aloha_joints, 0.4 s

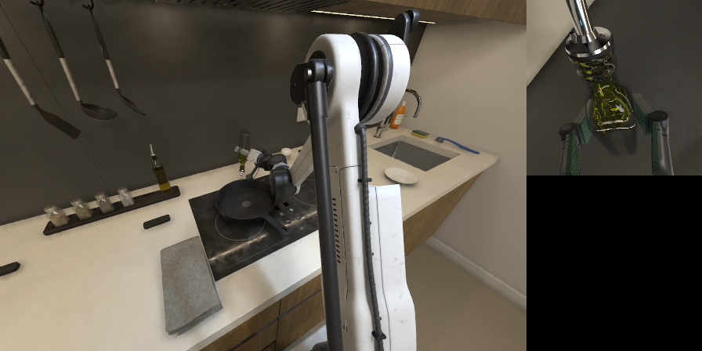R joints 18 33 145 76 32 -38, 821 -120 1079, 97 23 -13, -10 76 64, 43. Torso joints 297. Base. Head -27 34. Camera 59 159 1491, 73 -38 -56, -46 -89 0
[0.311, 0.568, 2.529, 1.329, 0.556, -0.660, 0.34, 0.297, 0.000, 0.000, 0.000, -0.479, 0.599]

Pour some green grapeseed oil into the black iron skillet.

[0.252, 0.546, 2.563, 1.438, 0.495, -1.116, 0.27, 0.297, 0.000, 0.000, 0.000, -0.476, 0.598]
